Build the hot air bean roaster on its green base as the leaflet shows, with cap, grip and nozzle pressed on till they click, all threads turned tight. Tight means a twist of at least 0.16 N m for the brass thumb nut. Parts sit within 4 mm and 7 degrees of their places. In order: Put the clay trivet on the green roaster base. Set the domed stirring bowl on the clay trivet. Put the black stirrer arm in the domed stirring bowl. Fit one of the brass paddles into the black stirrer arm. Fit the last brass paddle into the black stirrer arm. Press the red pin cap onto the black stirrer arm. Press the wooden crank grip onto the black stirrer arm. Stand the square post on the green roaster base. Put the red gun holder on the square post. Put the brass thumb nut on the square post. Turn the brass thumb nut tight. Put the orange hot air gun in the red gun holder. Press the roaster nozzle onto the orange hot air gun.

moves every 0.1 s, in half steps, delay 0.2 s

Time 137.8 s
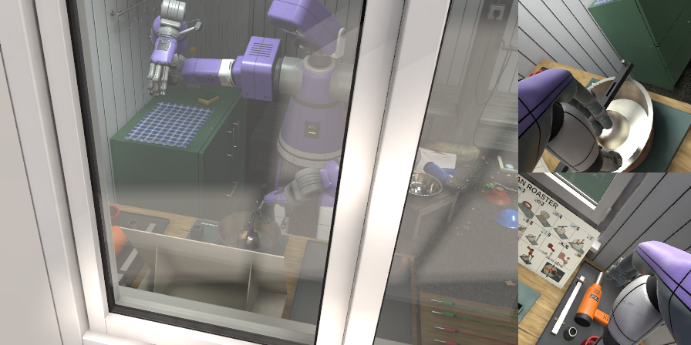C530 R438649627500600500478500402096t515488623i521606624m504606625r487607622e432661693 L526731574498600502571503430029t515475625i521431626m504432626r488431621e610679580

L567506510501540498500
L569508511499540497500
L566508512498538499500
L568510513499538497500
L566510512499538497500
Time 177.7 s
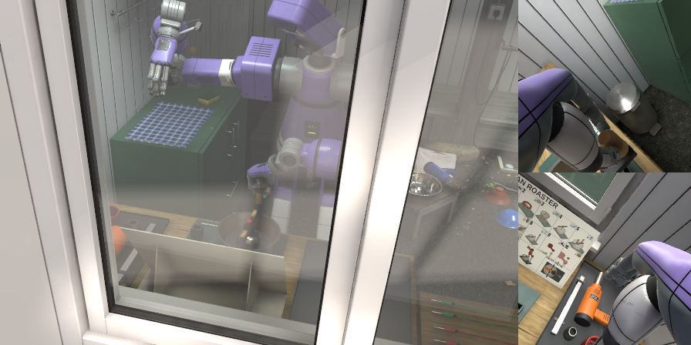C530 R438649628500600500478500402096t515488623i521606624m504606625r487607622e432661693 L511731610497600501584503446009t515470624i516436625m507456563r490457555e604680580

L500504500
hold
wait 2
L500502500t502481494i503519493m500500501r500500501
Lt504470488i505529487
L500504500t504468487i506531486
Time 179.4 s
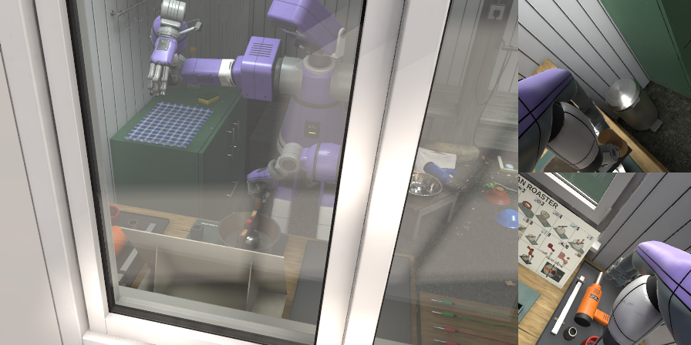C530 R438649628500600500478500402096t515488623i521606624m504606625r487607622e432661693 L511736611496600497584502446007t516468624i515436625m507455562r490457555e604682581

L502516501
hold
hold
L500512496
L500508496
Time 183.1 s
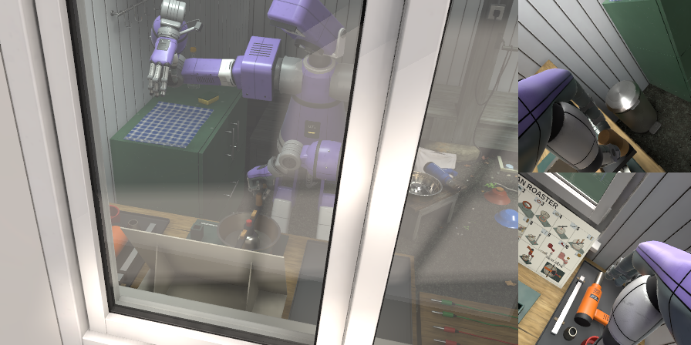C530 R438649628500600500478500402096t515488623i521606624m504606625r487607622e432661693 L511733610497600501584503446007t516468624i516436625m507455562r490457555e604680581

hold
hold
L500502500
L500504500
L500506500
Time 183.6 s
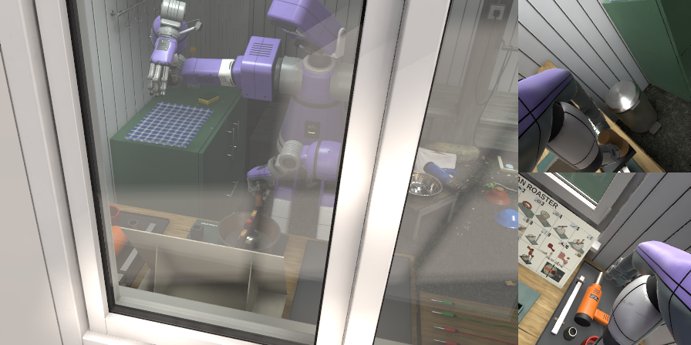C530 R438649628500600500478500402096t515488623i521606624m504606625r487607622e432661693 L511733610497600501584503446007t516468624i516436625m507455562r490457555e604680581

L500508500
L500508500
L500508500499500502500
L502510501497500501500
L502514501496498502500
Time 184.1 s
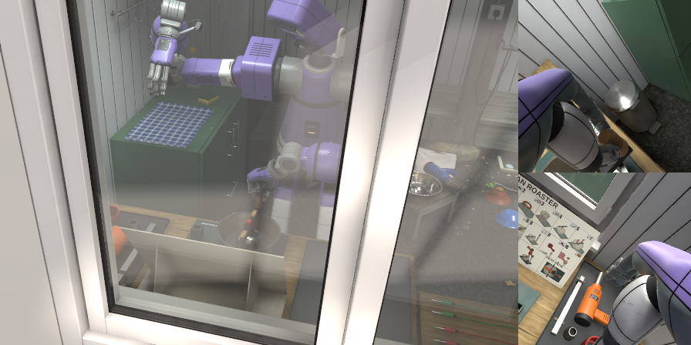C530 R438649628500600500478500402096t515488623i521606624m504606625r487607622e432661693 L511735610497600500584503446007t516468624i516436625m507455562r490457555e604682581

L501514503494498501500
L502514501494500501500
L500518500
L500520500497500501500
L501518498
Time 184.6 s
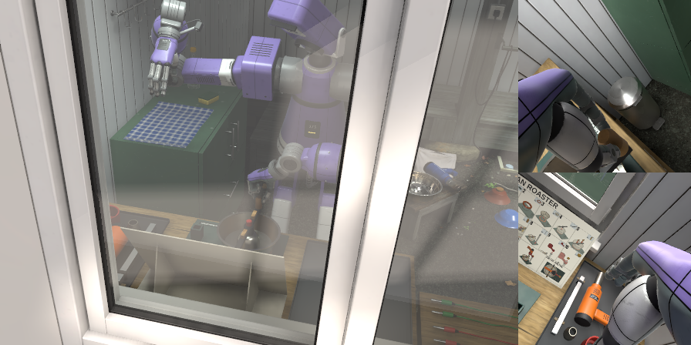C530 R438649628500600500478500402096t515488623i521606624m504606625r487607622e432661693 L511737611495600497584503446007t516468624i516436625m507455562r490457555e604683582

L502518497
L502518497499500497500
hold
L502516494
L502516494
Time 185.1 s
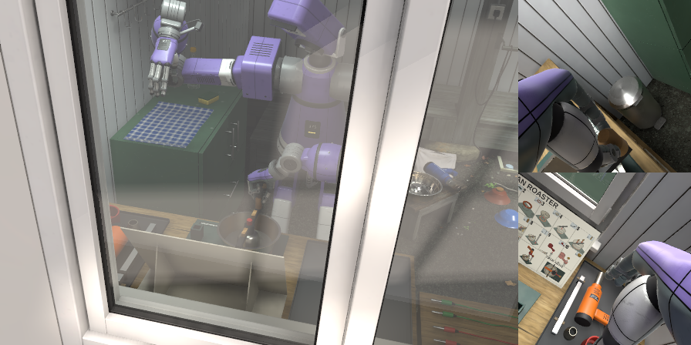C530 R438649628500600500478500402096t515488623i521606624m504606625r487607622e432661693 L511737611495600496584502446007t516468624i516436625m507455562r490457555e604683582

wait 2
L502514494
L502512494
L502506494501500498500
L500502496504500498500
L500496496504500498500
L500490496504500498500
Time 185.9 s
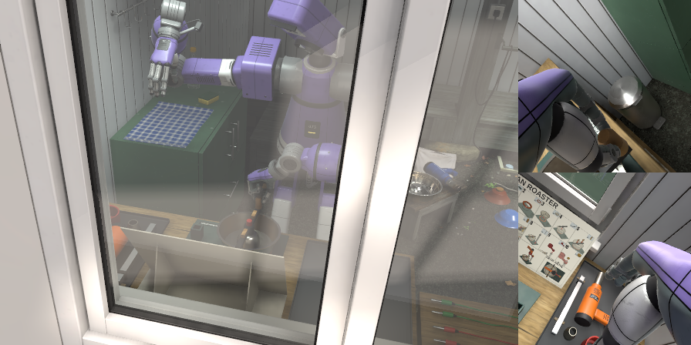C530 R438649628500600500478500402096t515488623i521606624m504606625r487607622e432661693 L511737611495600497584502446007t516468624i516436625m507455562r490457555e604683582

L500486496504500498500
L499486497506500499500t503469486
L498490499
L500494500
hold
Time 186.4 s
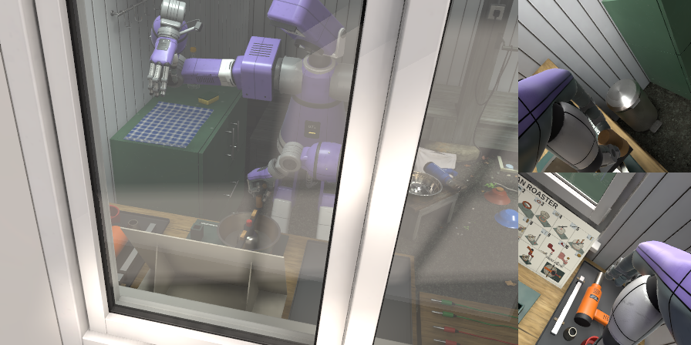C530 R438649627500600500478500402096t515488623i521606624m504606625r487607622e432661693 L511734610496600501584503446007t516468624i516436625m507455562r490457555e604681581

hold
L500498500
hold
Lt504466484i506534483
L499502502t505464482i507536481
L499504502t505463482
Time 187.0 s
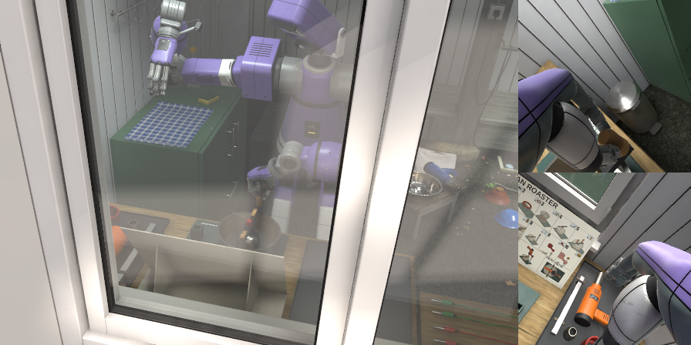C530 R438649627500600500478500402096t515488623i521606624m504606625r487607622e432661693 L511733610497600501584503446007t516468624i516436625m507455562r490457555e604681581

L499506502500498500500
L497506501500494500500
L494506501500494500500
L494504501500494500500t503471488i505529488
Lt501490497i502510497
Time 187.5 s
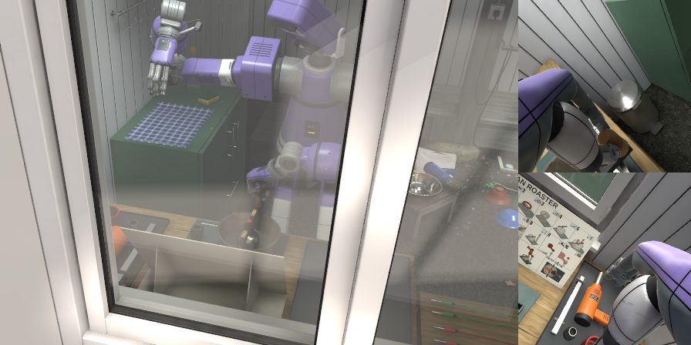C530 R438649628500600500478500402096t515488623i521606624m504606625r487607622e432661693 L510734610496600501586504449007t516468624i515436625m507455562r490457555e604682581

Lt500501500i500499500
Li499499500
Lt499502500i499499500
Lt500502500i500499500
Lt500507500i500495500m500501502r500501502
Lt499509500i500491500m500501506r500501505
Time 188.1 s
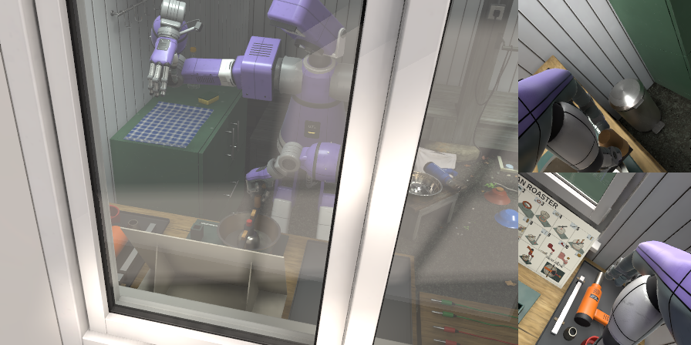C530 R438649628500600500478500402096t515488623i521606624m504606625r487607622e432661693 L510735610496600501587504450011t516471624i515434625m507455562r490457555e604682581

Li500493500m499500507r500503506
Li500498500m499500506r500502506
Lm500500506r500501505
L500494500r500500504
L500484500
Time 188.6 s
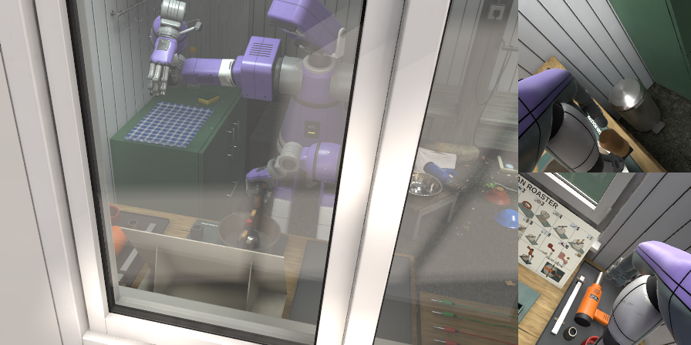C530 R438649628500600500478500402096t515488623i521606624m504606625r487607622e432661693 L510735610496600501587504450024t515480624i515426625m506456569r490460562e604682581

L500466500m500500501e498476489
L500454500r500500501
L500456500
L500464500m500500501
L500482500
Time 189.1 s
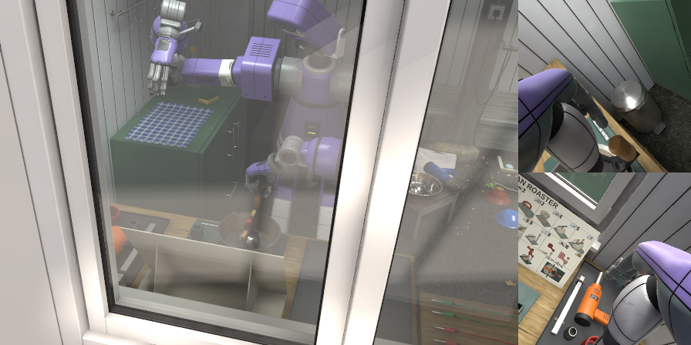C530 R438649627500600500478500402096t515488623i521606624m504606625r487607622e432661693 L510728610496600501587503450024t515480624i515427625m507456573r490460566e603678580

hold
hold
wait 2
Ri501500500r500492501
Ri502500500m501500500r500462496
Ri502500500m502500500r502437471
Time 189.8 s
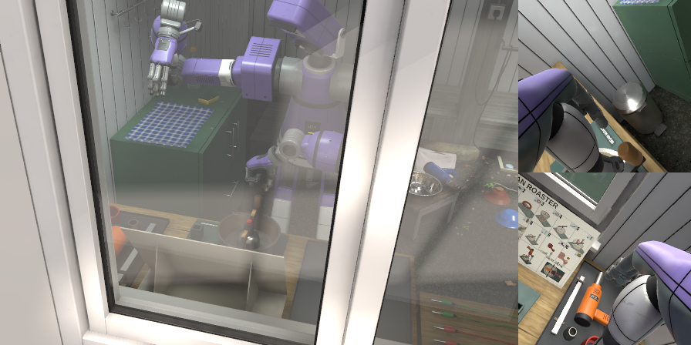C530 R438649628500600500478500402096t515488623i521606624m504606625r487605622e432661693 L510724610496600501587504450024t515480624i515427625m507456574r490460566e603676579

Rm502500500r502447450
Rr503473454
Rr501495473
Rr500500491
Rr500501495
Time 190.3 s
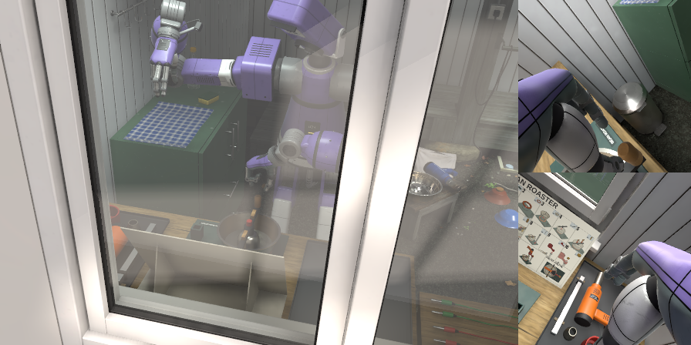C530 R438649628500600500478500402096t515488623i523606624m506606625r490540571e432661693 L510724610496600501587504450024t515480624i515427625m507456574r490460566e603676579

Rt500505501i501491501m500494500 L506498494
Rt500511501i501486501m500489500 L518496488
Rt500511501i500486500m500488500 L537494476
Rt500512500i500489500m500488500 L558494461
Rt500512500i500488500m500488500 L574494448500498500500
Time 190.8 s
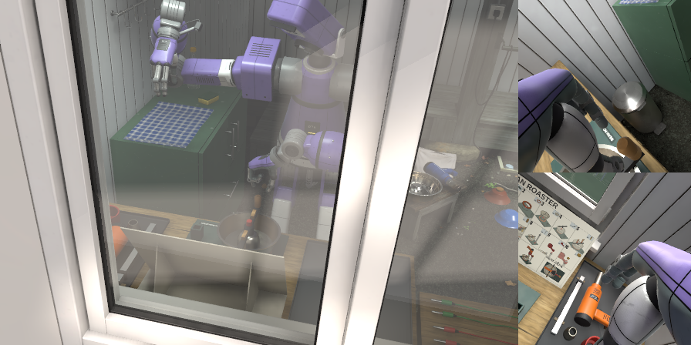C530 R438649628500600500478500402082t515497624i524592625m506596625r490541566e432661693 L514723608496600501587504450024t515480624i515427625m507456574r490460566e608675579

Rt500513500i500487500m500488500 L584496444500494500500
Rt500513500i500488500m500488500 L586498444501488503500e598486525
Rt500511500i500488500m500488500 L587500442501478506500e603486536
Rt500510500i500495500m500488500 L588500440503470507500e604488546
Rt500509500i500495500m500495500 L587502442502468508500e597490553
